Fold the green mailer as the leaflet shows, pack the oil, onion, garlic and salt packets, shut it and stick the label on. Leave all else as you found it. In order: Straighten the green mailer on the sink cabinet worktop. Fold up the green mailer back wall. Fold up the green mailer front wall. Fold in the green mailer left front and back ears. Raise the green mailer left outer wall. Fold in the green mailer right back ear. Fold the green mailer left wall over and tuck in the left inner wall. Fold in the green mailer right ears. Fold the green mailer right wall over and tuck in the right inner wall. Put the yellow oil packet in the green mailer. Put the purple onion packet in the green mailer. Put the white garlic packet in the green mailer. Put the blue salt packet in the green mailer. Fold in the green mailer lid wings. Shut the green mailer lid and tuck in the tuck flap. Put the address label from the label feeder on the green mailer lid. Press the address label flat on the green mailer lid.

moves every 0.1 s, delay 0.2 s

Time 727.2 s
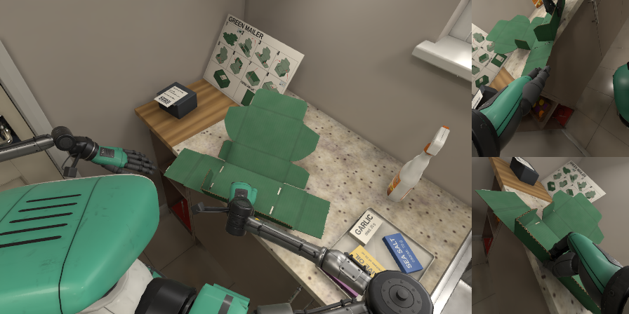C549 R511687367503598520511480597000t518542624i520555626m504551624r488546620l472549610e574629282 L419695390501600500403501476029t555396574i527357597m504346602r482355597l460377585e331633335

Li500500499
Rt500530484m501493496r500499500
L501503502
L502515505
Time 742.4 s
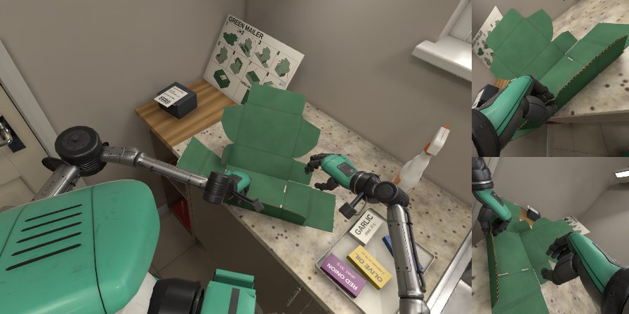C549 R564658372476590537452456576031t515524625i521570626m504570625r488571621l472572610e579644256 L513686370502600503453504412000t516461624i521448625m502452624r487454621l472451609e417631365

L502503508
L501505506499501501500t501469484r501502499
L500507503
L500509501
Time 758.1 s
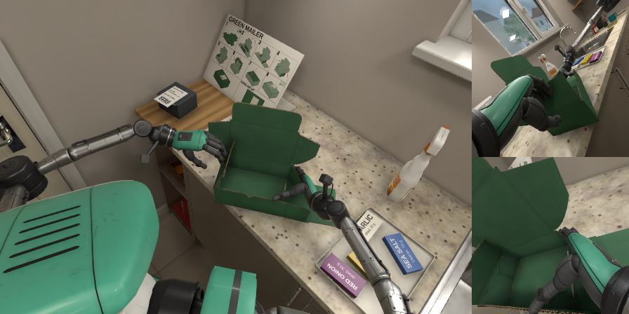C549 R545684385414540531541518589096t520463606i521629608m504629609r488631604l469625583e581640266 L493669390556583493418556510050t515486624i521421625m504419625r488421622l472418609e376655361

L511513502507499510500e510483506
Rm499498501 L506510502509497510500i500500501
R498507500r500499500 L504509502509497510500i500500501
Rm499498500 L504509503509498511500
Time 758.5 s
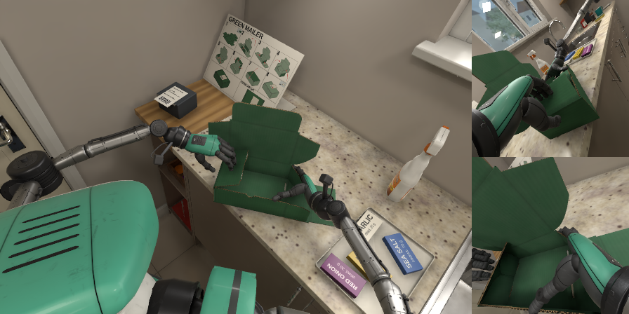C549 R545684385414540531541518589096t520463606i521630607m505629609r488632604l469625583e581640266 L499675390544590499412544516050t515486624i521420625m504420625r488421622l472418609e382649364

L504507504508499511500
Rm499499500 L504508504507499511500i499502500
L503508504507500511500
Rt481507504 L502508504507500511500i499503499
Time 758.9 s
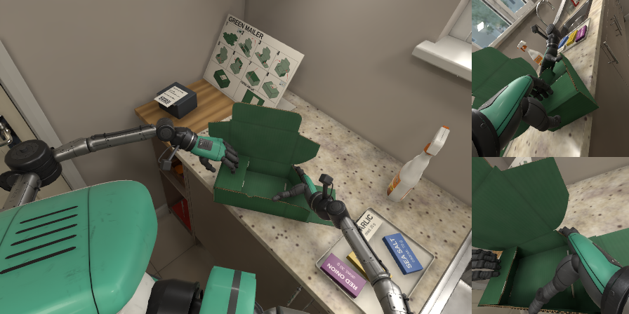C549 R545684385414540531541518589096t521463606i521630607m504629608r488631604l469625583e581640266 L499678391532594510406530519051t515486624i521419626m504420625r488421622l472418609e384644365

L502508505507500511500e513483503
L502508504506500511500i500504499
Rm498499501 L502507504506500510500
L501507503506501509500i500504500
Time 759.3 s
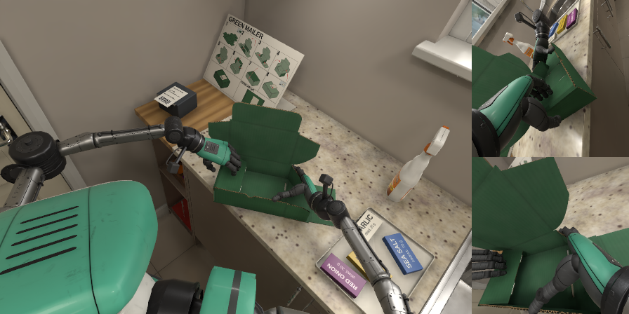C549 R545684385414540531541519589096t521463606i521630607m504630608r488631604l469625583e581640266 L500681393515596522403511521050t515486624i521419625m504420625r488421622l472418609e391635367

L501508503505501509500
L500509503505501509500
L500509504505501509500
L498509505505500509500
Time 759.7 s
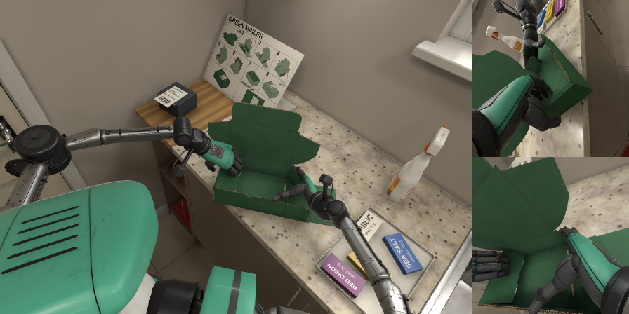C549 R545684385414540531541519589096t521463606i521630607m504630608r488631604l469625583e581640266 L499684394503595530403496523049t515486624i521422625m504420625r488421622l472418609e395632367

L497509505505500509500i501501500
L495509505505500508500
Rm500499500 L495508505505501506500
Rr500501501 L494506505506501504500i500501501
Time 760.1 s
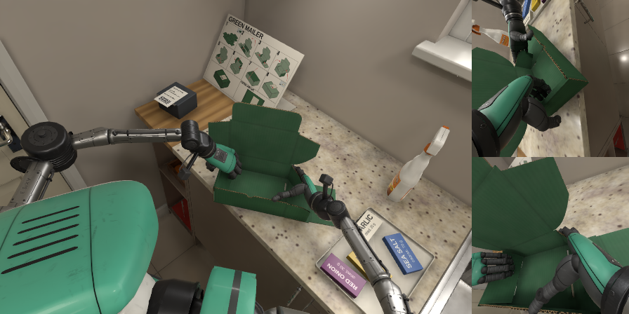C549 R545684385414540531541519589096t521463606i521630607m503630608r488631604l469625583e581640266 L498687395491592538404482522049t515486624i521421625m504420625r488421622l472418609e399630367

Rt481508504 L494503505507502502500e496493499
L494502504508502500500e490492498
L494501503508502498500
Rr499499500 L496500502506502498500i499504499
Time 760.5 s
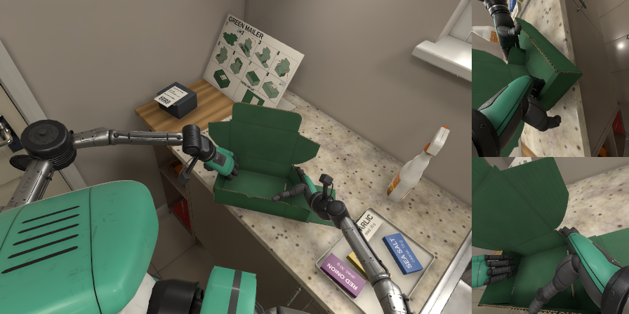C549 R545684385414540531541519589096t521463606i521630607m504630608r488632605l469625583e581640266 L495689397488588546406475522050t515486624i522420626m504420625r488421622l472418609e399628367

L498500503503501499500
Rm499499501r500499499
Li500505500
Li500506500
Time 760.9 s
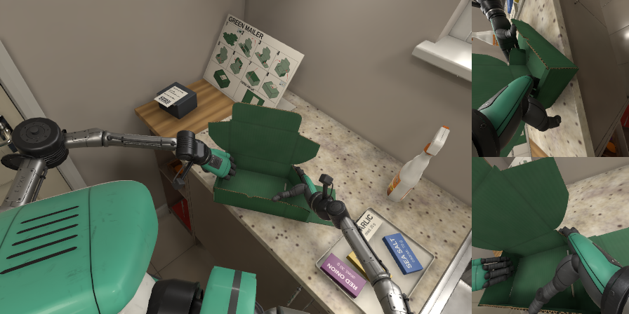C549 R545684385414540531541519589096t521463605i521630607m504630608r487631605l469625583e581640266 L494689398491584553406476523051t515486624i521419626m504420625r488421622l472418609e395627366

L500501500499500499500t500495500i500501500m500505500r500505500l500504500
L501501498496500496500i500500499
L501502496494500494500t500495500m499500500r500505500l500504500
L502502495494500493500t500496500m500499500r500505500l500504500
L502502495494500493500t500497500r500501500l500504500
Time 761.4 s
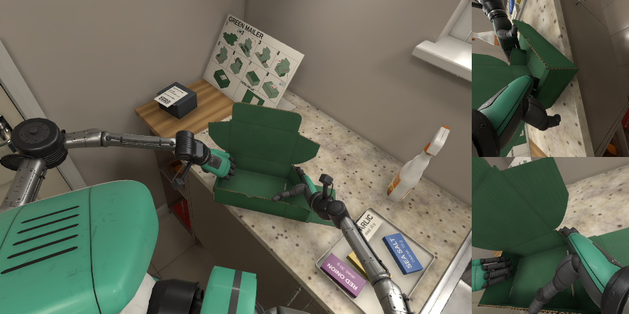C549 R545684385414540531541519589096t521463605i521630607m504630608r487630604l469625583e581640266 L494689397495586551405480523046t515482624i521419625m504422626r488425622l472422609e393628366

Rm500499500r500501500 L502502496494500493500t500497501i500500501l500504500
L502502495494501494500t500497501r500500499l500504500
L502502496493501494500t500496500l500505500
L502502496492500495500t500495500l500505500
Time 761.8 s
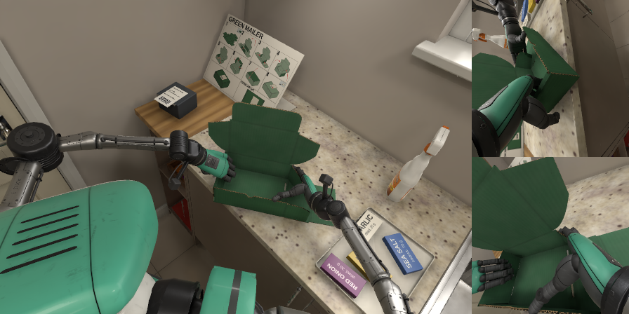C549 R545684385414540531541519589096t521463605i521630607m504630608r487631604l469625583e581640266 L495690394503590544403491524043t515478624i521419625m504421626r488425622l472426609e390631366

L502502498492499497500t500494500l500505500
L502502499492499499500l500503500
Rt480508505r501499500 L502503499491499500500t500495500l501500500
L501503500491500501500t500495500
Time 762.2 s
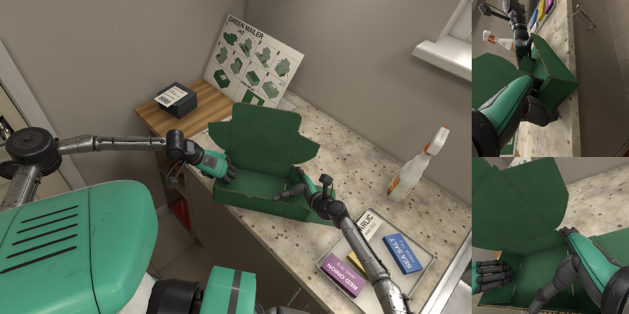C549 R545684385414540531541519589096t521463605i521630607m504630608r487632604l469625583e581640266 L496690392509594533403501525037t515472625i521419626m504421626r488425621l472432610e388636366

L501504500491499502500t500495500e506501501
L502503500491499503500t500495500r500500501
Rt480508504 L502502501491499503500t500495500
Rr499500501 L502502501491499502500t500495500
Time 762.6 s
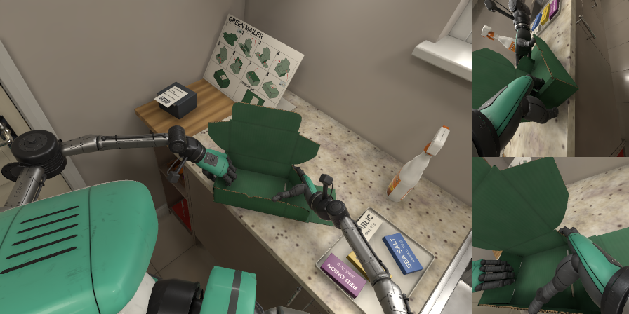C549 R545684385414540531541519589096t521463606i521630607m504630608r488631604l469625583e581640266 L496691390507597522403502524032t515467625i521419626m504421626r488425621l472430610e390637367

L502503501492499502500t500495500
L501503501492499503500t500495500r500500499
L502503501491499503500t500492497i500505499m500504499r500502499l500494500
Rm499499501 L502503500493499502500t502478490i500513498m500508498r500504499
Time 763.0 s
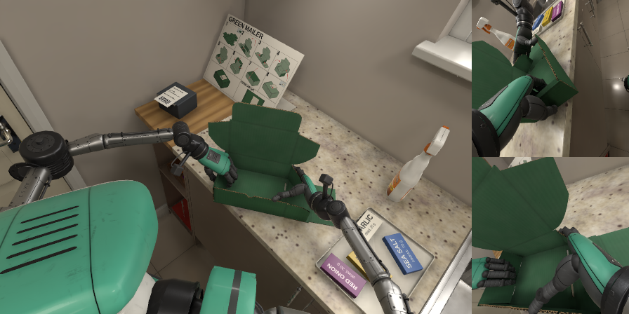C549 R545684385414540531541519589096t521463606i521630607m504630608r487631605l469625583e581640266 L496692390503600509403501523027t515462625i521419626m504421626r488424622l473430610e394638367

Lt505465480i499520496m500511497r500505499
L503500500499500498500t506464478i499517496m500510497r500505499l500501500
Rt480509505r500500499 L504498499499501494500t506467480i499513497m500507498r500504500l500501500
Rm501500500 L503497500499500492500t505472484i500513497m500506499r500503500
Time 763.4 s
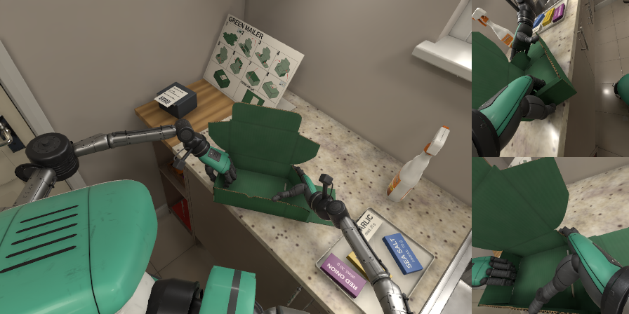C549 R545684385414540531541519589096t521463605i521630607m504630608r487631605l469625583e581640266 L495693390500600500402500521010t514454623i521430624m504428624r488428621l473425610e396640367

Ri500499501 L503496500498500492500r500503500l500501500
L503496500499500493500t505471483i500514496m500507498r500504499
Rm500501499 L504497500
R497506500
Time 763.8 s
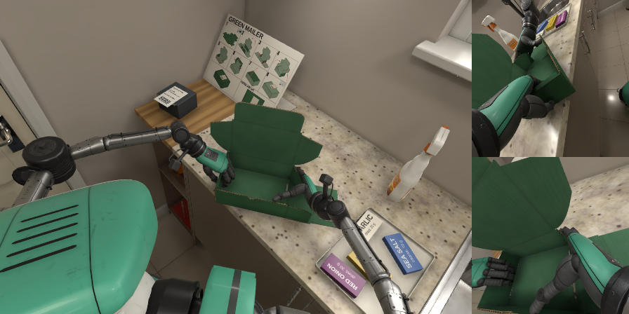C549 R545684385414541531541519589096t519463606i521630606m504630609r487631604l469625583e581640266 L496693389508600498403509522003t514450622i521432624m504431624r487431621l473426610e393643367

Li499512496m501505498
hold
Ri500498501
Lm500506498
hold
Ri500499501 Lt505471483
L504497500500499500500
L505499500501499502500r501504499
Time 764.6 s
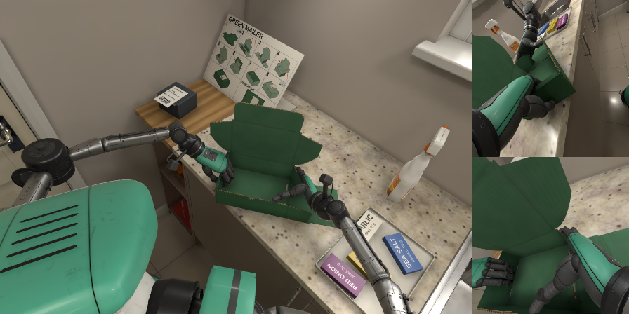C549 R545684385414541531541519589096t519463606i521630607m504631608r487631604l469625583e581640266 L496693389510599498403511522003t514451622i520432624m504432624r487431621l473426610e392644367

L505501500501500504500
Ri499499502 L505502500501500505500
L505504500501499505500t505472483l500501500e509491502
Ri500498502r500499501 L505505500502499506500
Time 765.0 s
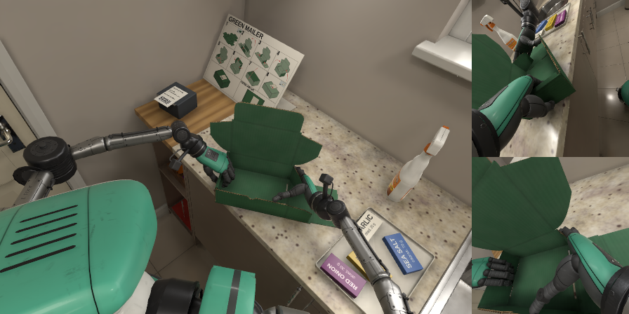C549 R545684385414540531541519589096t519463606i521630607m504631608r487631604l469625583e581640267 L496693389504600499403504522003t514450622i520432624m504432624r488431621l473427610e395642367

R496507500 L505507500502500506500i500512497
L505509500501500507500l500501499
L505510500501500506500t506469480m500505499
Ri501497501r501499501 Ll500502500
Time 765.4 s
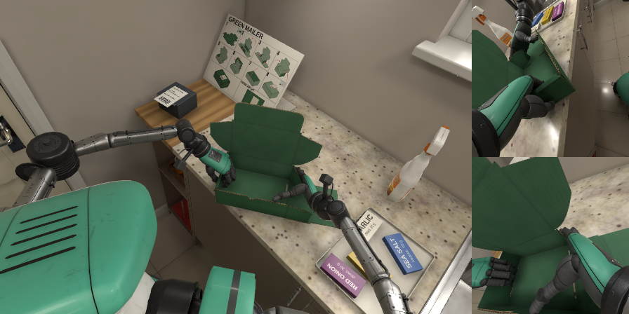C549 R545684385414540531541519589096t519463606i521631607m504631608r487631604l469625583e581640267 L496693389497600501402497522003t515451622i520432624m504432623r488432621l473427610e397639367

hold
hold
R496500502502498499500t481509505i500498502 L503505500499500498500t505471483i500510497m500504499r500503500l500499500
R496495503500497499500 L503500500499500495500t504478488i500507499m500502500r500502500
R496490504500496500500 L503497500501501495500t503482491i500504499m500501500r500501500
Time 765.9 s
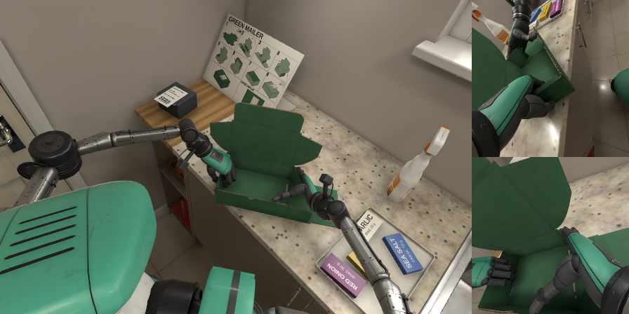C549 R545684385414540531541520589096t519463606i521629607m504631608r488632604l469625583e581640267 L496693390494600502403494522003t515451622i521432624m504432623r488432621l473430609e399638367

R497488504499496500500 L503494501505501496500t502485493i500503500m500501500
R499488504497496500500t493505502r500497502 L502494500508500496500t502488494i500503499r500501500
R502489506496497501500t508496498 L501494500510500497500t501490495i500502499m500501499
R510491508496498501500t513493496 L501496501510501498500t501491496
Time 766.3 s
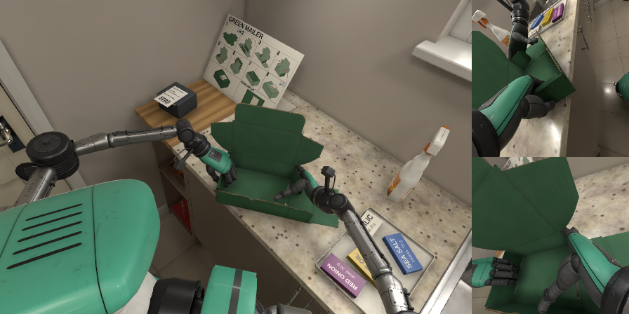C549 R545680386412541525537525589096t501471610i521629607m504631608r488631604l469625583e581640269 L497692390502600505403500523005t515450622i521431625m504430624r488431621l473428609e394639367

R520494508496499500500t511494496i501499500 L501497502510501498500t501492497
R529495504t506497498i501500500 L501498501510501498500t501493498m500502500e494491499
R536494497i500502498r500501500 L500498500509501499500r500503499
R538494490502497498500t501499500r500501499 L500498500509501499500i499503500
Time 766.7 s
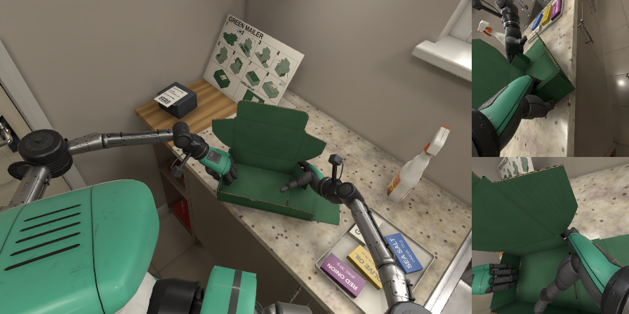C549 R551677389411542520535530589096t513465607i521627609m504631608r487630605l469625583e581639273 L497690391506598520403501524005t515450622i521430624m504429624r488430622l473428609e392636367

R536494486503494496500 L500498500510501498500t501494497
R528494484505490493500 L500498501510500498500
R521495482506487491500 L500499501510500499500r500502500
R517496481506486491500 L500499501509501499500t500494498
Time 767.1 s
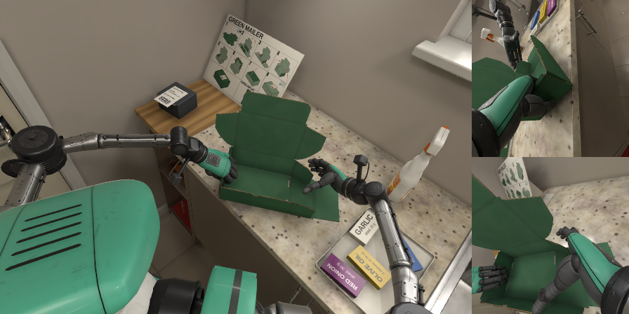C549 R565675385412544517532527591096t515464607i521629607m504631608r487631604l469625583e581639271 L497689391508595532403500525005t515450622i520429624m504430625r488431621l473428609e390634367

R515496481507486491500 L500499501509501498500
R513496481507486490500 L500499501510501498500
R512496481506486490500 L500500500510501499500
R512496481506486490500 L500500500510501499500e498496499
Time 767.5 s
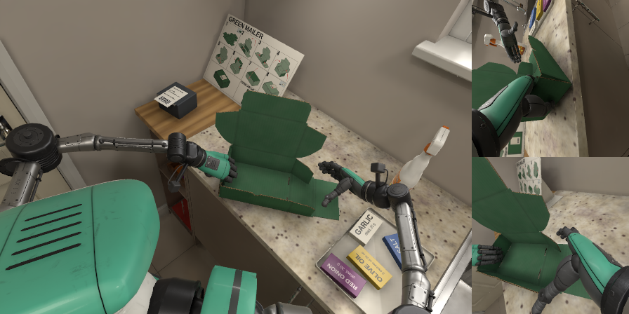C549 R573673376417555505516515598096t515464607i521629607m504631608r487631604l469625583e581639271 L497689393510589544403498526005t515450623i520430625m504430625r488431622l473428609e388632366

R513496481506486490500 L500501501510501499500
R512496481506486491500 L500503501509501499500t499494497r500502499
R511496481506485491500 L500506501508500499500
R511496481506485490500 L500507501505500499500
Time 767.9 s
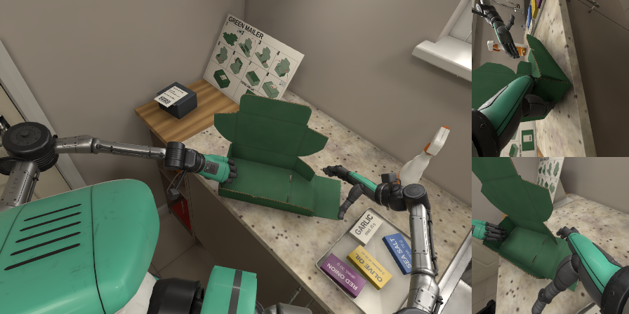C549 R579672367427568494496505600096t515464607i521629607m504631608r487631604l469625583e581638270 L498688393513581557404496527005t515450623i520429625m504430625r488431622l473428609e387631366

R511497481506486490500 L500507500
R511497481507486491500 L500509500t499494498
R512497481506486491500 L500512500
R512497481506486490500 L500514500i501503500
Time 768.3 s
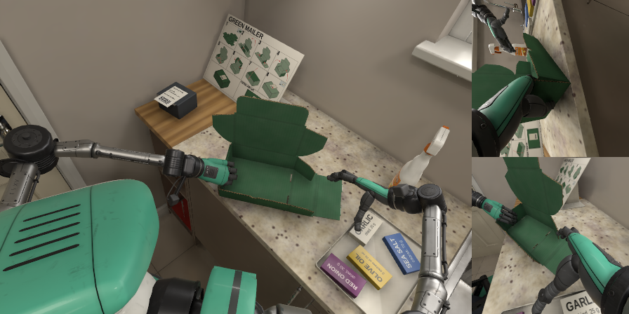C549 R585671357442580486472497596096t515464607i521629607m504631608r487631604l469625583e581638268 L498690394515577563404496527005t515451622i520430625m504430625r487432621l473428609e387633366

R512497481506486490500 L499516500t502492497i501502500m500501500r500501500
R513497481506486491500 L499519500t503491497
R513497483505487491500 L499521501
R508498491503492495500
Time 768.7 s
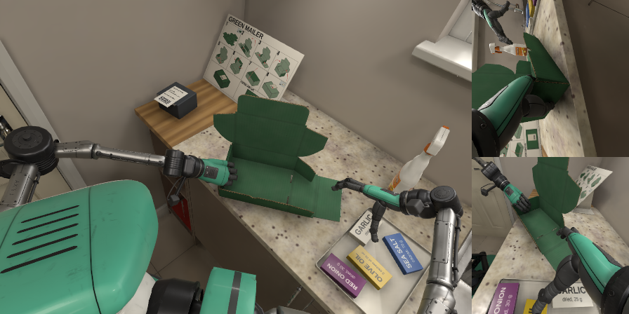C549 R589670348457589483455494589096t515464607i521629607m504631608r487631604l469625583e581637266 L498691394515577561404498527006t513451623i521430625m504430625r487432621l473428609e387634366

hold
R502501502500499500500
hold
R501501502
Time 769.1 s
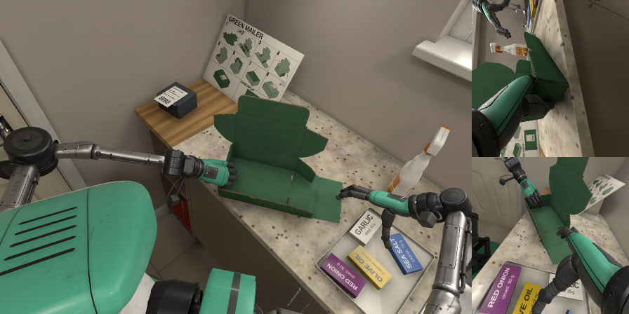C549 R593669343466593483443494582096t515464606i521629607m504631608r487631604l469625583e581637265 L498691393516578560404499527006t513451623i521430625m504430625r487431621l473428609e387634366

hold
hold
Rl500500501
Rt517511507i501503499m500501501
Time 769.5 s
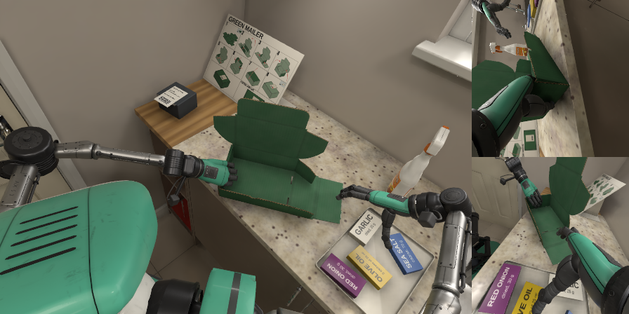C549 R593669343467593483443494582096t515464606i521629607m504631608r487631604l469625583e581637265 L498691393516579560404499527006t513451623i521430625m504430625r487431621l473428609e387634366

Rt547538510i502504498m500506501r499503500
Rt564572497i504510493m500516498r498508498l497499501
Rt548596475i504511491m500520494r496509497l494499501
Rt504599460m500511496r496507496l492499501
Rt478570468i502504497
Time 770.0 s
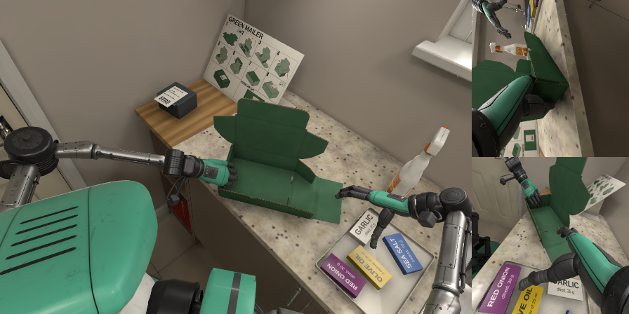C549 R593669343467593483443494582096t562499616i523635604m504639608r486635603l469624584e581637265 L498691393516579560404499527006t513451623i521430625m504430625r487431621l473428609e387634366

Rt471536484m500501498r499503498
Rt483511498l499500500
Rt491504500m500502499r500502498l499499500 Lt502493498r500501500
L499516501t501498499i500501500
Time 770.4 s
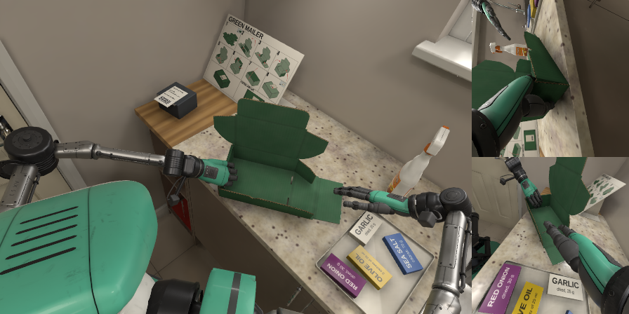C549 R593669343467593483443494582033t565600574i527644596m504651604r483643599l461624585e581637265 L498691393516579560404499527006t513451623i521430625m504430625r487431621l473428609e387634366

L499512500t500501500i500499500m500499500r500499500
Rm501500500 L499509500t500501500i500498500m500498500l500498500e503502501
L500505501t500501500i500497500m500497500r500497500l500497500
L501502501t500502500i500497500m500497500r500497500l500496500
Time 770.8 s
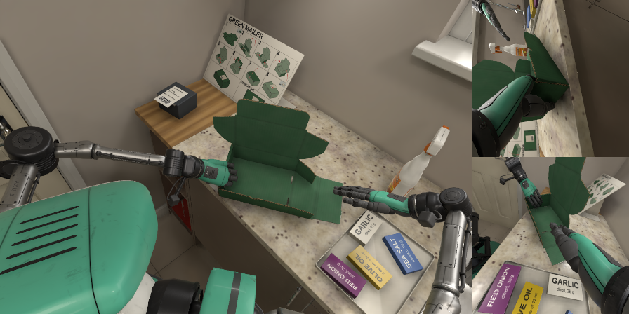C549 R593669343467593483443494582030t556604574i527644597m504653602r482645597l460623585e581637265 L498691393516579560404499527007t512452624i521430625m504430625r487431622l473428609e387634366

L502498501t501508500i500494500m500495500r500495500l500495500
L502496501503501501500t502516500i500496500m500497500r500498500l500498500
L503495502502502500500t502518500i500499500m500500501r501500500l500501500
L503495503501503500500t501513501i500502501m500502501r500503500l500503500
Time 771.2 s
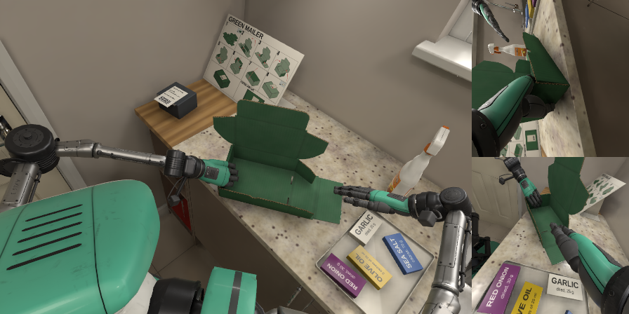C549 R593669344466593483443494582030t556604574i527644597m505653602r482645597l460623585e581638265 L499691393514578561404496527014t513455624i521426625m504426625r487427622l473424609e388633366

L503497504i500503500m500504500r500504500l500504500
L503498506500502500500i500504500m500504499r500504500l500504500
L504499507t501501500i500504500m500504500r500503500l499504500
L504500507i500504500m500504500
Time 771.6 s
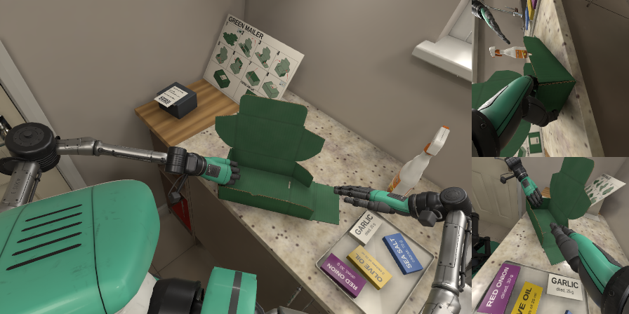C549 R593669344466593483443494582030t556604574i527644597m505653602r482645597l460623585e581638265 L500689394516577562405496530032t514473624i521425626m504426626r487428622l473426609e389631366

L504502507i500504500l500501500
L503502508i500503500
L503502507
L502501504
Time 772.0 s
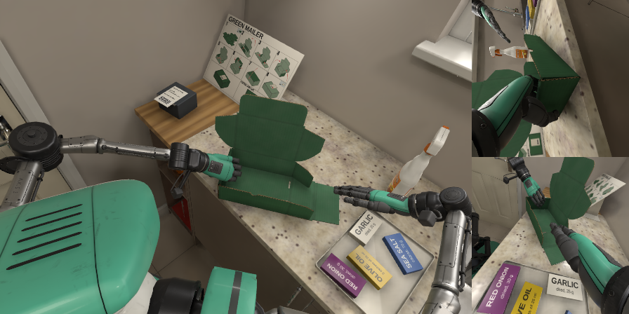C549 R593669344466593483443494582030t556604574i527644597m505653602r482645597l460623585e581638265 L502689398517577562405496532027t515474624i521431625m504432625r487431622l472429609e391631367

hold
hold
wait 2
L499500500
L498500500
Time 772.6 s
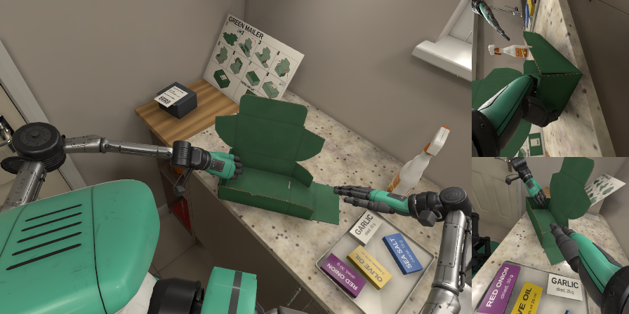C549 R593669344466593483443494582030t556604574i527644597m505653602r482645597l460623585e581638265 L503689399517577562405496532026t515474624i521432625m504432625r487431622l473429609e392631367

hold
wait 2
L500501500t500495500i500505500m500505500r500505500l500505500
L500502499500499500500
L499502499i500505500m500505500r500505500l500505500
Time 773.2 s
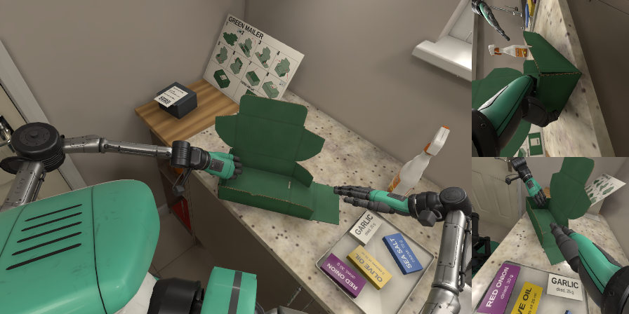C549 R593669344466593483443494582030t556604574i527644597m505653602r482645597l460623585e581638265 L502689399517577562405496532026t515474624i521432625m504432625r487432622l473429609e391631367

L499501499500499500500t500496500i500505500m500505500r500505500l500505500
L499501499t500496500i500505500m500505500r500505500l500505500
L500501499500499500500t500496500i500505500m500505500r500505500l500505500
R497501504499499497500 L499502499t500496500i500506500m500505500r500505500l500505500
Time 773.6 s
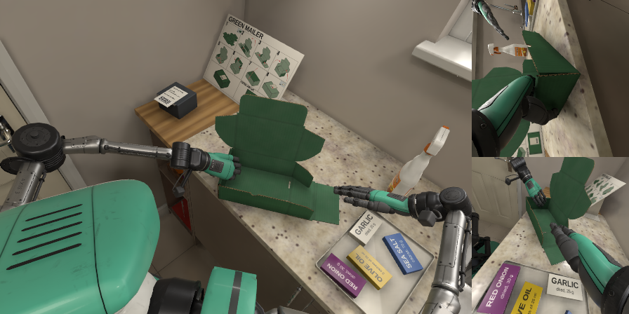C549 R593669344466593483443494582030t556604574i527644597m505653602r482645597l460623585e581638265 L502690399516577562405496530015t515468624i521438625m504438625r487438622l473436609e391632367

R494502508499497493500 L498502500t500496500i500500499m500505500r500505500l500505500
R492502509499497492500 L495502508500504501500t500500499m500503500r500506500l500505500
R492502509498497492500 L492501517500509501500t501488495i499508497m500503498r500505500l500505500
R493502510498496493500 L490500522500512500500t503475490i499515496m501505497r501504498
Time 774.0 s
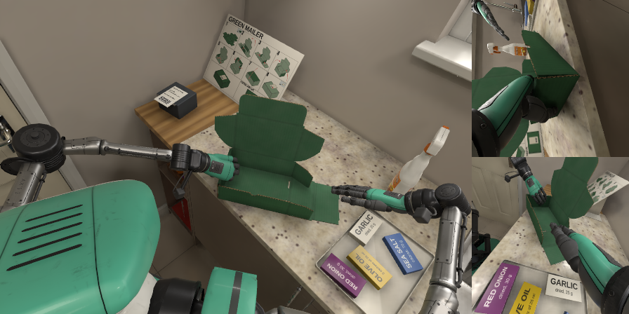C549 R592670346473594481441499580030t556604574i527644597m505653602r483645597l460623585e581637266 L502691399516577562405496530007t515465625i521442625m504444626r487445622l473443609e391632367

R493502510499496493500 L491500523500512500500t504467484i499519493m501508495r501505498
R492502509499497492500 L492500523500512500500
R492502509499497492500 L492500522500513500500t503469485i499520491l500501500
R493502510498497493500 L493501520500512500500m500508496
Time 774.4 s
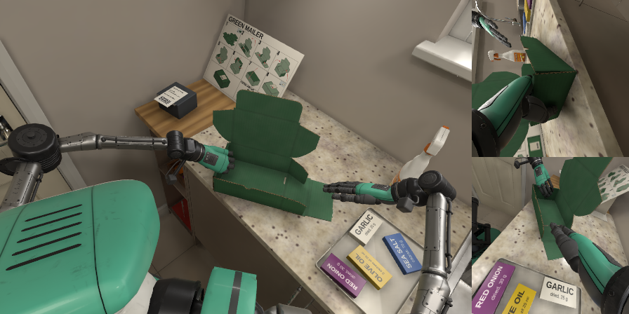C549 R589671350485596477437508577030t556604574i527644597m505653602r483645597l460623585e581637270 L499691408526577559411495546003t516462624i521443626m504445625r488447622l473447609e389635367

R493503510498496493500 L495501517500510500500
R492503509499496493500 L497504510500506500500
R493503508499497493500 L499507504
R496501505499498495500 L500509500e501501499
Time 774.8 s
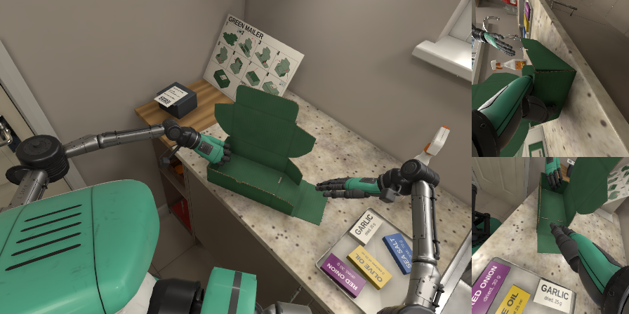C549 R587672353495596474435517574030t556604574i527644597m505653602r483645597l460623585e582637273 L497690415535577554419496559003t517462624i523443626m504445625r488448622l473448609e390642367

L500511500e502501500
Le501503500
L499511501500501501500
R500500502
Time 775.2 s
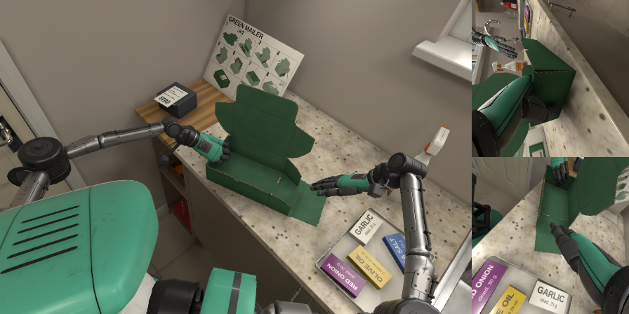C549 R585673355503596473434522572030t556604574i527644597m505653602r483645597l460623585e581636275 L497691416536576553420496560003t516463624i523444626m504446625r488448622l473448609e390643367

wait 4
R500500502
hold
hold
R508508522500497500500
R516515542500494500500
